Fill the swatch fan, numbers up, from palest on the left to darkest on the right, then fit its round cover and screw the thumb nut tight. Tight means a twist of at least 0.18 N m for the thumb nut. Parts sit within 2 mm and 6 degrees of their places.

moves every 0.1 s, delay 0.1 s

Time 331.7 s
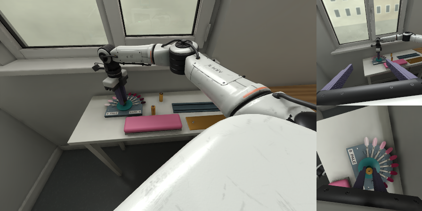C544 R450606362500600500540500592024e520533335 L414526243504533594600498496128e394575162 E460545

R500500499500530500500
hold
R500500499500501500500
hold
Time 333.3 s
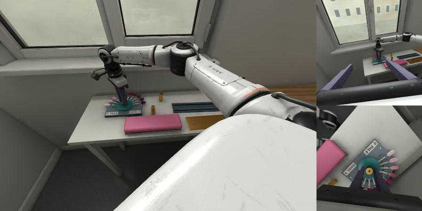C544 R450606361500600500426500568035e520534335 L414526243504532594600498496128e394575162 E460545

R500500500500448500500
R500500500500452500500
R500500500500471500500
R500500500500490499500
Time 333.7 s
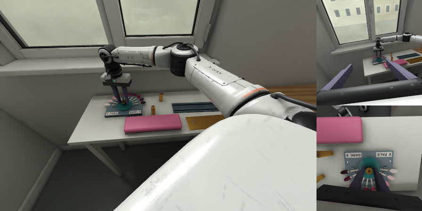C544 R450606361499600500400499503035e521535335 L414526243504532594600498496128e394575162 E460545

hold
R500500500500500500465
hold
hold
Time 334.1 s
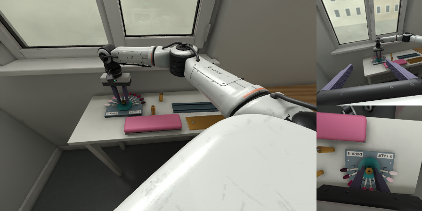C544 R450606361500600500400500499035e520535335 L414526243504532594600498496128e394575162 E460545

hold
hold
hold
R500500500500504500500
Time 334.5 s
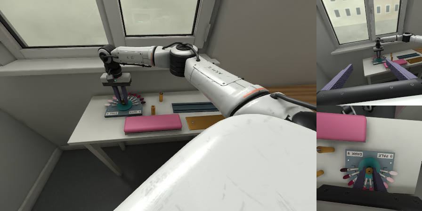C544 R450606361500600500400500499024e520535335 L414526243504532594600498496128e394575162 E460545

R500500500500522500500e499497500
R500500500500541500500
R500500500500549500500
R500500500500551500500
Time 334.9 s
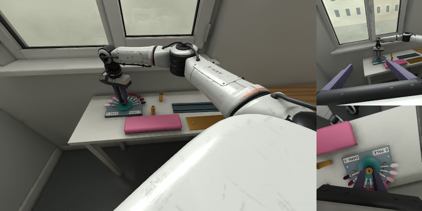C544 R450607361500600500408500540024e520534335 L414526243504532594600498496128e395576163 E460545

R500500500500552500500
R500500500500552500500
R500500500500551500500
R500500500500551500500e500494499
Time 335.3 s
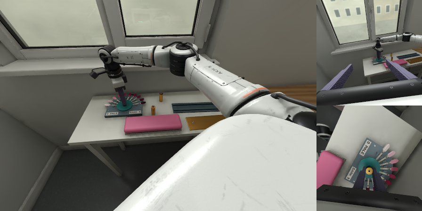C544 R450607362500600500463500593024e520534335 L414526243504532594600498496128e395576163 E460545

R500500500500552500500
R500500499500552500500
R500500499500551500500
R500500499500548500511
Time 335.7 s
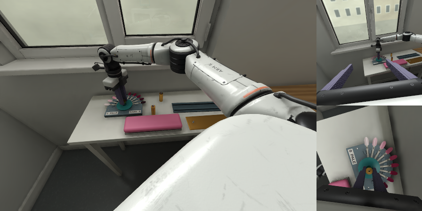C544 R450606362500600500540500592024e520531335 L414526243504533594600498496128e394575162 E460545

R500500499500530500500
R500500499500510500500
hold
hold
